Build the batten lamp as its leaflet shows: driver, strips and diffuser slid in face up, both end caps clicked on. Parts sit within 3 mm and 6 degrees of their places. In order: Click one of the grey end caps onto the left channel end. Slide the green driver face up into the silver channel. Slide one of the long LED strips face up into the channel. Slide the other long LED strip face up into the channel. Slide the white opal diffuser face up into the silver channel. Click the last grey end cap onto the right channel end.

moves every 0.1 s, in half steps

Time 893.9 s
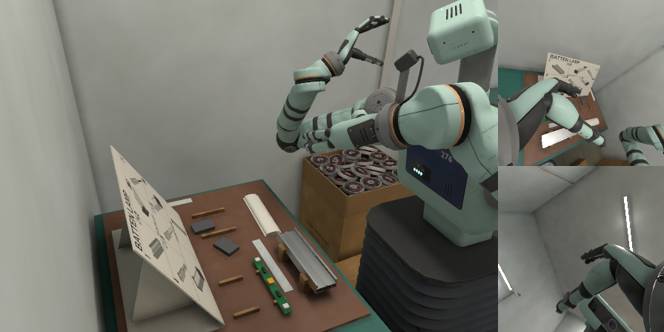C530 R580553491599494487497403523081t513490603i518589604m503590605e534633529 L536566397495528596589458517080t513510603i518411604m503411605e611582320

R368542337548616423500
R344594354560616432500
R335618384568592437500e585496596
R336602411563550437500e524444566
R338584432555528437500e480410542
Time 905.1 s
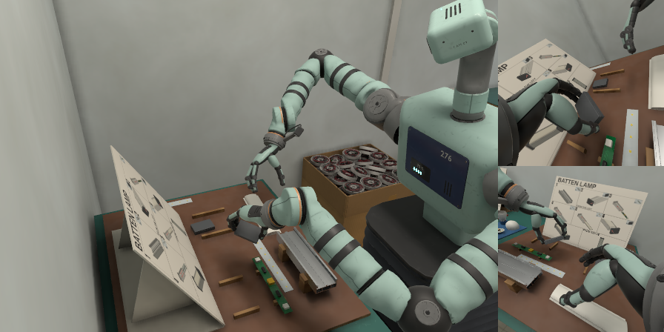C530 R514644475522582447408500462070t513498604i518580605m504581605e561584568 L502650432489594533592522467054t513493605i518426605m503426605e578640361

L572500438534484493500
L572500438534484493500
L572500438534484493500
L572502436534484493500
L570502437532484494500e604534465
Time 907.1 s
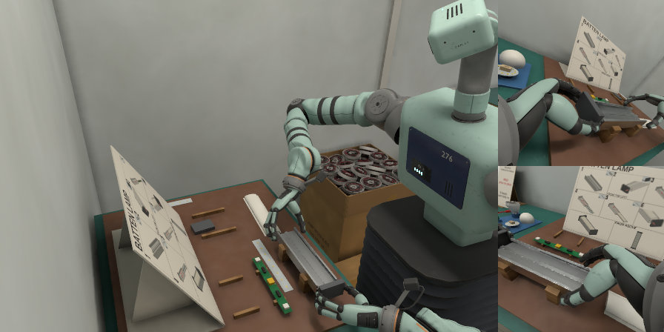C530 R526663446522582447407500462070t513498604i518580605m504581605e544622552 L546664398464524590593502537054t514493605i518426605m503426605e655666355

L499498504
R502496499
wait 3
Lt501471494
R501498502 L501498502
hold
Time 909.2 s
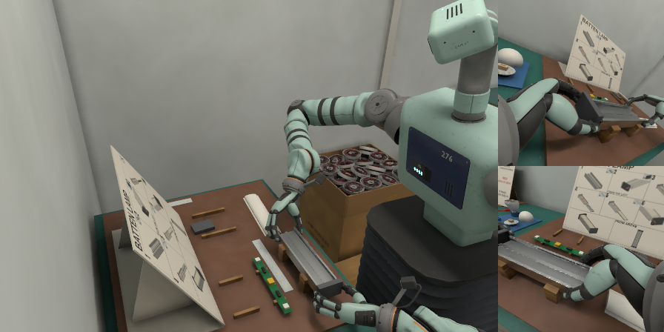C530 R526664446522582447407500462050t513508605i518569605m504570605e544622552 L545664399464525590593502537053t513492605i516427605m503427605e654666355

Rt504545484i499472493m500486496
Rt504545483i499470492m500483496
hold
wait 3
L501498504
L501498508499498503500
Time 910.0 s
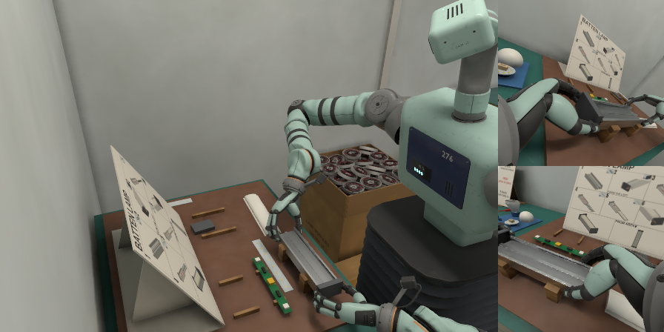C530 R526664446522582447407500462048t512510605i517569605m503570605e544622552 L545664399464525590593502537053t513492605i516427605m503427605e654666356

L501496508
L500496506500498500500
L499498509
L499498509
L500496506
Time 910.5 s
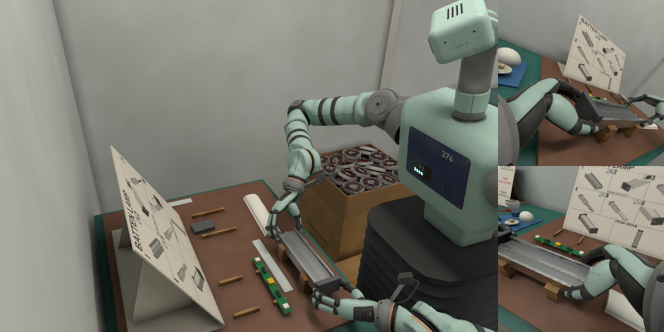C530 R526664446522582447407500462048t512510605i517569605m503570605e544622552 L545664401462525589592502538053t513492605i516427605m503427605e654668359

hold
hold
hold
L498498507
L496498512
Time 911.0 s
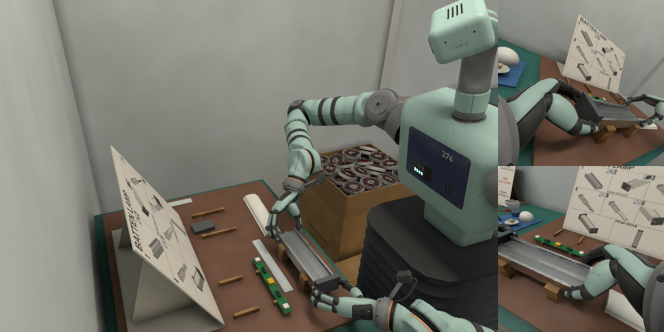C530 R526664446521582447407500462048t512509605i517569605m503570605e544622552 L544664403462525589592502538053t513493605i516427605m503427605e654668360

L495498516500502500500
L492498521
L492498521
L492500521
L492500521
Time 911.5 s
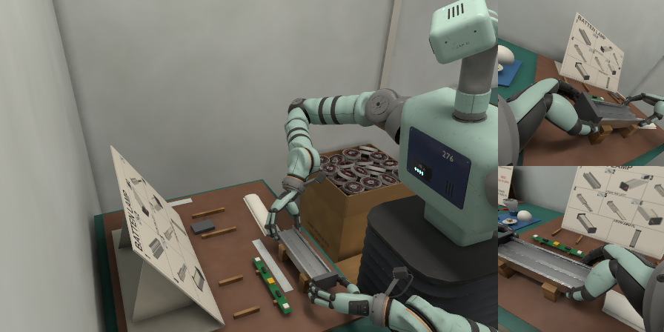C530 R525664447521582447407500463048t509509604i515569605m502570605e544621553 L543664405463525589593502538053t512493605i516427605m503427605e652670362

L492500521
hold
hold
hold
L499500509
L504498499
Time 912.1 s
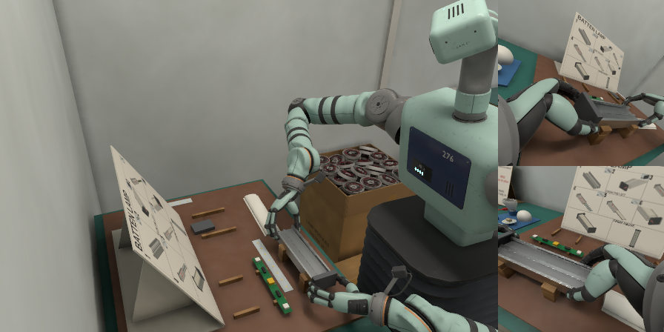C530 R525664447521582447407500463048t508509604i515569605m502570605e544621553 L543664405463525589593502538053t512493605i516428605m503427605e652670362

L505498490e506496492
L507498483
L509498482
L508498485
hold
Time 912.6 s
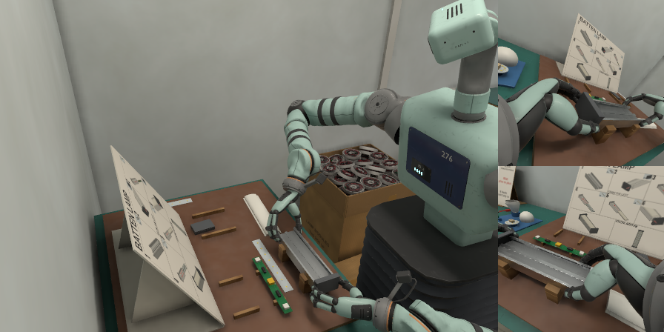C530 R526664446522582447408500462048t512509604i517569605m504569605e544622552 L544664402463525590593502537053t513493605i516427605m504427605e653668359

L504498494
Rt504545483m500484496 L502498499
L501498504
hold
hold
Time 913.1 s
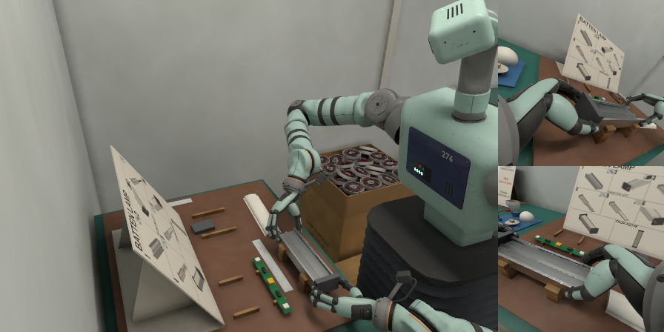C530 R526664446522582447408500462048t511509604i517569605m504570605e544622552 L544664402463525590593502537053t513493605i517427605m504427605e653669360

hold
Rt501525496i500484498m500492499 Lt503457486i501528494m500516497
Rt500501500i500499500m500499500 Lt502460489i501526496m500515498
Rt500499500i500501500m500501500 Lt502462490i500525496m500514498
Rt500499500i500502500m500502500 Lt501464491i499524497m500513498
Rt500499500i500502500m500502500 Lt501465492i499523497
Rt500499500i500503500m500503500 Lt501466492i500522497
Rt500492499i500508500m500508500 Lt501467493m501513498
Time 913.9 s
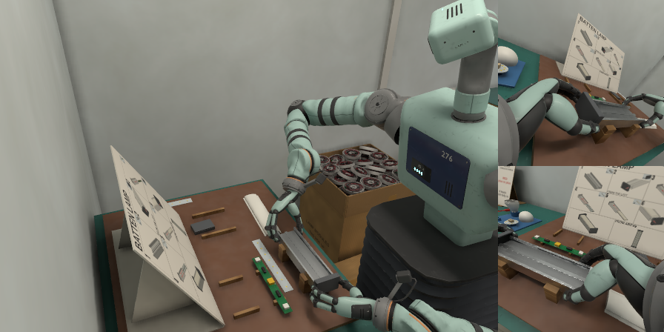C530 R526664446521582447407500462055t512505604i517573605m504573606e544622552 L544664403463525590593502537053t513493605i517427605m503427605e653669360

Rt501489499i500513500m499513500 Lm501512498
Rt501491500i500510500m499510500 Li500522497
Rt501496501i501504500m499504500 Lt501468493i500521497
Rt500500501i501498500m500499500
Rt500502500
hold
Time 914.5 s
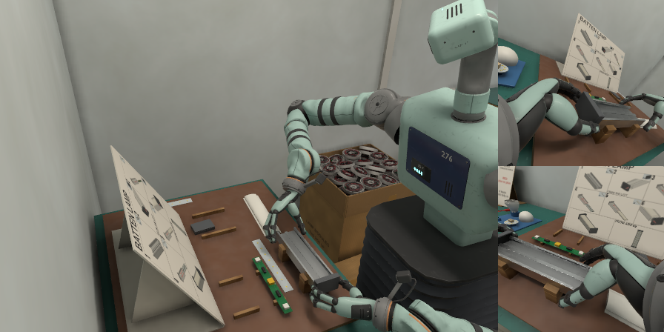C530 R526664446521582447407500462074t512496605i518582606m503582606e544622552 L544664402463525590593502537053t513493605i518427605m504427605e653669360

hold
R502492499m500499499
R501484502
R500470506
R501456508
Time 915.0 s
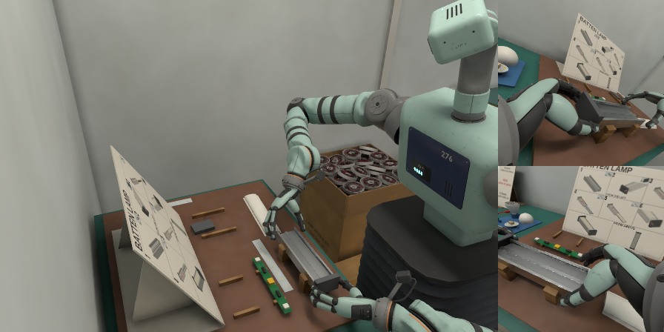C530 R525661447521582447407500462072t512497604i518581605m504581605e544620553 L544664402463525590593502537053t513493605i518427605m504427605e653669360

R500456506
R499464504
R501478502
R503490501
hold
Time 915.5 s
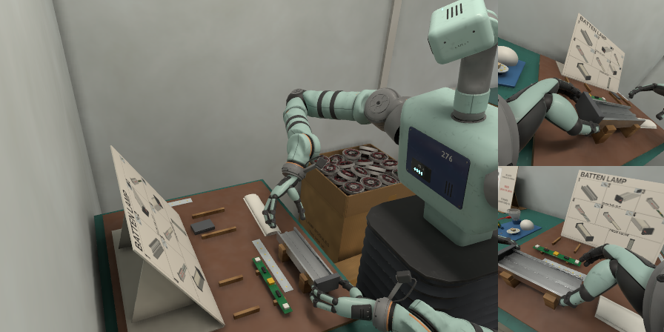C530 R525653448521582447407500462072t512497604i518581605m504581605e543614554 L544664402463525590593502537053t513493605i518427605m504427605e653669360

hold
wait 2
Rt500498500i498502500m500490499
Rt500495500i496505499m500467486
Rt500493499i495506498m501460470
Ri497505499m502468461
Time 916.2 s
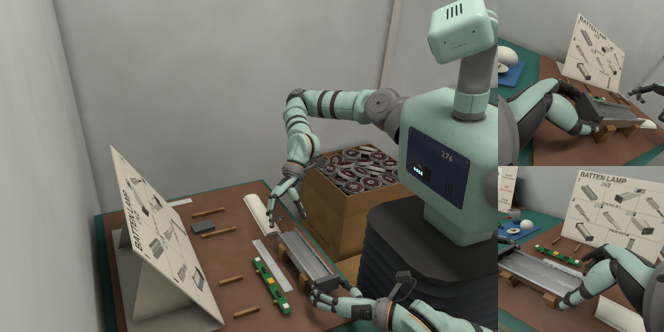C530 R525653448521582447407500462062t512492604i514587604m504545585e543614554 L544664402463525590593502537053t513493604i518427605m504427605e653669360

hold
hold
Rm500499495
hold
R498498494t500510501i499495501
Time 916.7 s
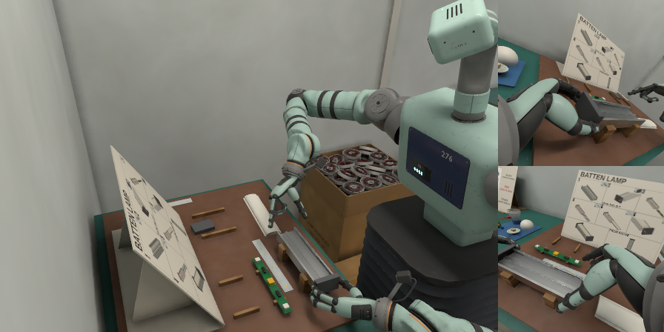C530 R525653448521582447407500462060t512490603i513589604m505537563e543614554 L544664402463525590593502537053t513493604i518427605m504427605e653669360

R489500485t500515501i499490501
R477502470t500515501i499488501
R464504449t500512500i500487500
R460506435t500513500i500488500
R463506432t500513500i500488500
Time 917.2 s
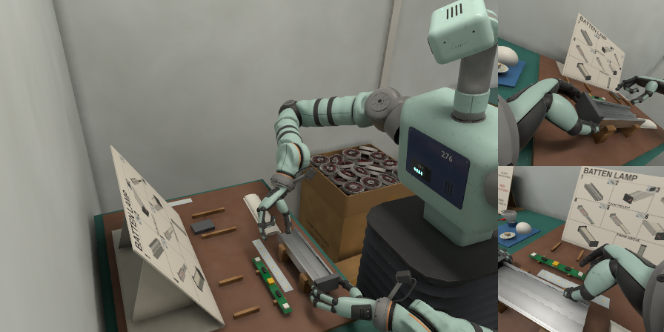C530 R516655435522582447408500462029t512511605i512570605m505537563e536620544 L544664402463525590593502538053t513494604i518427605m504427605e653669360

R472506442t500505500i500488500e470518441
R483504455t500502500i500495500
R486502458t500501500i500495500
R487506447t500503500
R494510443i501496500
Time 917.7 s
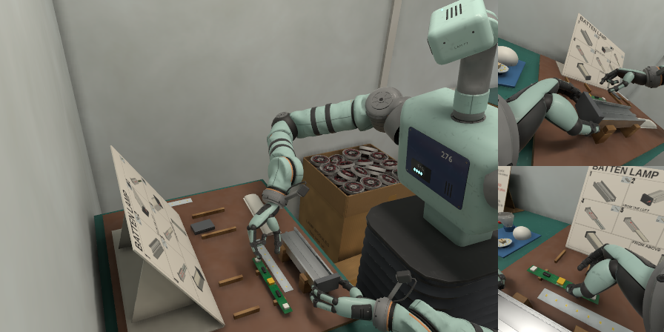C530 R511658421522582447408500462019t512517605i513561605m505536562e530624529 L544664402463525590593502538053t513494604i518427605m504427605e653669360

R506512448t501515496i502484496m500500498 Lt502468493i498521497
R511514463t500504499i500496499m500501500
R509516482t500499500i499503500m500500501
R505514496i499508502m500500501
hold
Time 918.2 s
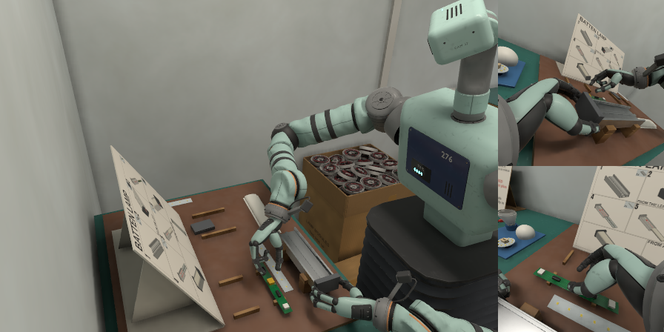C530 R512663414522582447407500462015t512520604i513558605m505537563e529629521 L544664402463525590593502537053t513493604i516427605m504427605e653669360

hold
R502496499
hold
R503502501
R503512501
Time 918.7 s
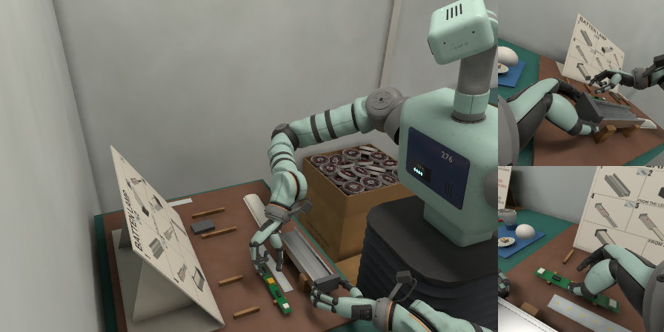C530 R513663414521582447407500462016t512519604i513559605m505537562e529630521 L544664402463525590593503537053t513493604i516427605m504427605e653669360

R503522501
R503528501
R502526499
R502520499
R503510501
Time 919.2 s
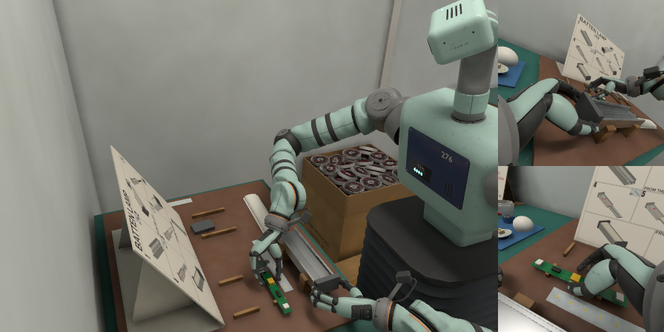C530 R513670414522582447407500462016t512519604i513559605m505537562e531634520 L544664402463525590593503537053t513493604i516427605m504427605e653669360

hold
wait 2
Rt500505500i500495500
hold
Ri500495500
Rt500504500i500495500
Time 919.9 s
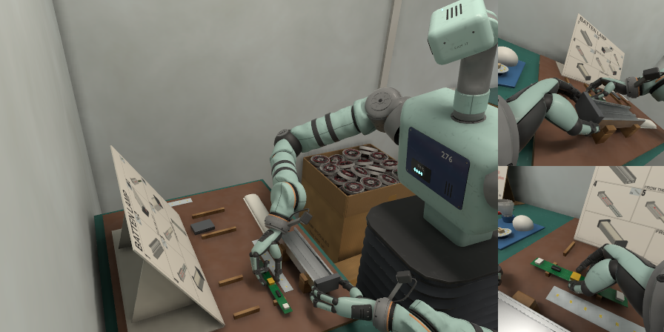C530 R513671414521582447407500462010t513524604i513555605m505536562e532635520 L544664402463525590593503537053t513493604i516427605m504427605e653669360

Ri500495500
Rt500503500i500494500
Rt500503500i501494500
Rt500501500i500497499
Rt500506498i501494497m500500498
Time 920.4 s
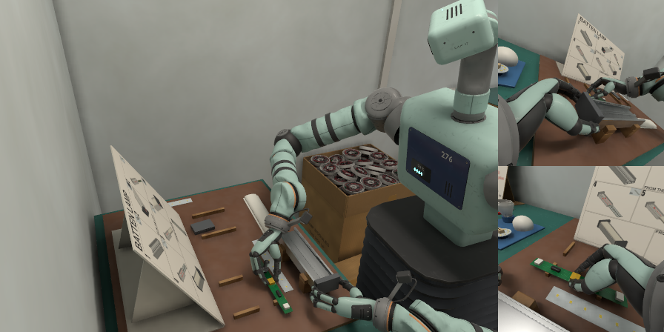C530 R513670414521582447407500462005t513525605i513550606m505536562e532635520 L544664402463525590593503537053t513493604i516427605m504427605e653669360

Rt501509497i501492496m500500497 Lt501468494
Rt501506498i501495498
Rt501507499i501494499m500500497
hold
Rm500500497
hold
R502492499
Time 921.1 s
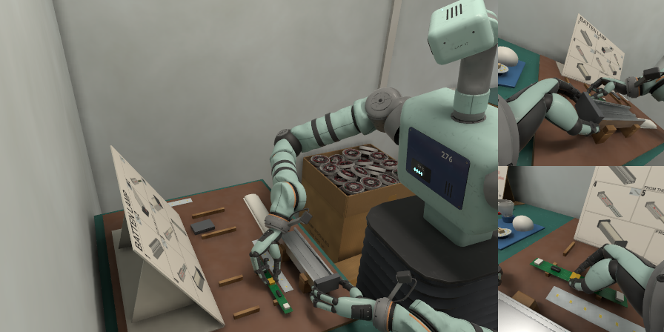C530 R513670414521582447407500462004t513527605i513549606m505537557e532635520 L544664402463525590593502537054t513494605i516427605m504427605e653669360

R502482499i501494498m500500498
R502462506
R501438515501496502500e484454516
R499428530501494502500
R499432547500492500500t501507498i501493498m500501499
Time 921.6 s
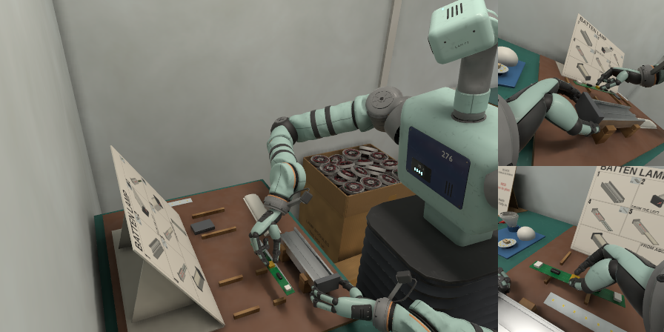C530 R512657419522582448408499460000t513530604i514546605m505537555e529626524 L544664402463525590593503537054t513494605i516427605m504427605e653668360

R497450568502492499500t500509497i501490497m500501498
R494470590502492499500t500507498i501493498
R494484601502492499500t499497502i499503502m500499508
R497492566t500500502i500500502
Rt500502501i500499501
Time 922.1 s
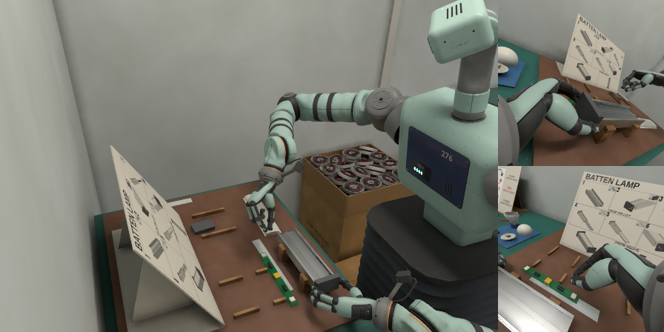C530 R511651439525583450411499455000t513532605i514544606m505536561e535613544 L544664402463525590593503537053t513494605i516427605m504427605e653668360

Rt500505500
R501498497500500500500t500503499 L502498499
R506500492503502501500t500500499i500500499 Lt500468494i501520498
R509508482504502501500t500494499i499507500 L502498499
R515520461508504499500t500489500i499515501
